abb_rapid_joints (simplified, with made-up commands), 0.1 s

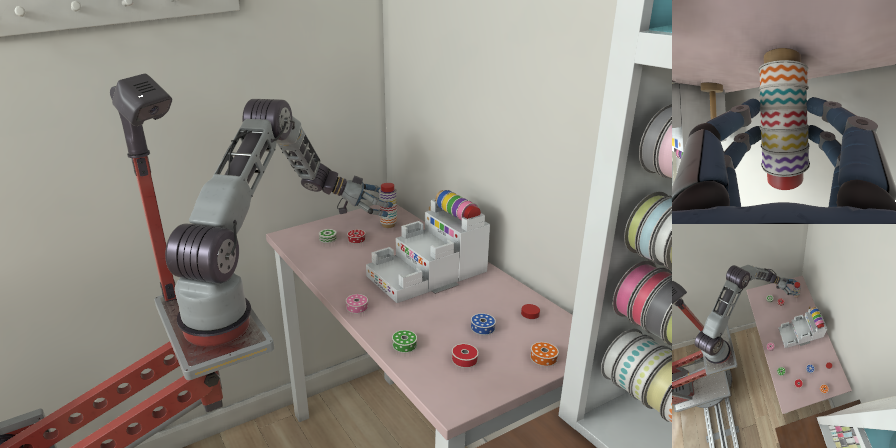R joints -42 56 85 -86 60 46, 968 318 77, 78 -46 -42, 51 86 0, 49, tips 19 -33 147, 18 32 147, -18 34 147, -18 -33 147. Torso joints 366. Base. Camera 84 -1174 856, 38 81 -44, 89 -45 -6
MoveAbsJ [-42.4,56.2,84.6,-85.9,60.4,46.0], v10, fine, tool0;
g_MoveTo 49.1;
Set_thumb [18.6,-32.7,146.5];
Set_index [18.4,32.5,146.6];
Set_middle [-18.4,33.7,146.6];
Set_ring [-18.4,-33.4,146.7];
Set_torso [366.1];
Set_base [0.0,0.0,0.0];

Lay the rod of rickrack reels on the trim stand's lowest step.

MoveAbsJ [-42.4,55.5,84.9,-85.7,60.4,45.6], v30, fine, tool0;
g_MoveTo 32.1;
Set_thumb [18.6,-14.7,141.6];
Set_index [18.4,7.0,138.8];
Set_middle [-18.4,6.9,138.8];
Set_ring [-18.4,-6.8,139.0];
